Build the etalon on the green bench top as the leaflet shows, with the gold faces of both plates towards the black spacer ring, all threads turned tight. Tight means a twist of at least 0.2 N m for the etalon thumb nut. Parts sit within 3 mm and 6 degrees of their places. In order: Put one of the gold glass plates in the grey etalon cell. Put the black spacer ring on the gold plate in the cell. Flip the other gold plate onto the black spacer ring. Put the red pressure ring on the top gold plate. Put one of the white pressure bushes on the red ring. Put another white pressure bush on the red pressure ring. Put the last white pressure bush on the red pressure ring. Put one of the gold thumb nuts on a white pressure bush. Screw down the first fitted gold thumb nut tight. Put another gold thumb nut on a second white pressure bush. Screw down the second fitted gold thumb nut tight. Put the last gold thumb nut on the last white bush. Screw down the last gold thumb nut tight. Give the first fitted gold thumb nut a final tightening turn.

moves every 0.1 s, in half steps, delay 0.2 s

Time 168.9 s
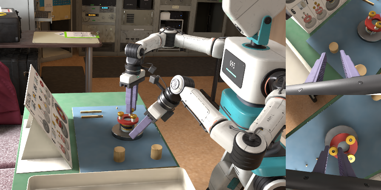C522 R499663602500600500442500419026e537596667 L504653534448582526545500589041e579618456

R500500498500608500500
R500500498500608500500e499492496
R500500498500606500500
R498500498500606500500
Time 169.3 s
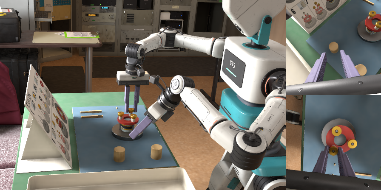C522 R499663602500600500400500498026e537595667 L505653534448582526545500590041e579618456

R498500498500606500500
R498500498500608500500
R498500498500608500500
R498500498500606500500
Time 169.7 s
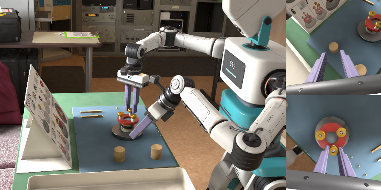C522 R499663602500600500430500572026e537594667 L505653534448582526545500589041e579618456

R498500498500606500500e500496500
R498500498500608500500
R498500498500608502500
R498500498500606502500
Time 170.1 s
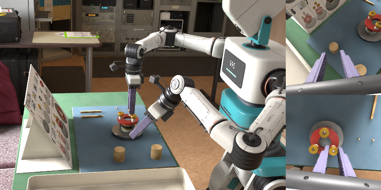C522 R499663602501600500495500600026e537594667 L504653534448582526545500589041e579618456

R498500498500606500500e500490498
R498500500500608500500
R498500500500608500500
R498500500500606500500
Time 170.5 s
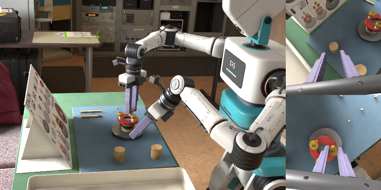C522 R499663602500600500570500572026e537593667 L505653534448582526545500589041e579618456

R498500500500606500500
R498500500500600500510
R500500500500562500500
hold
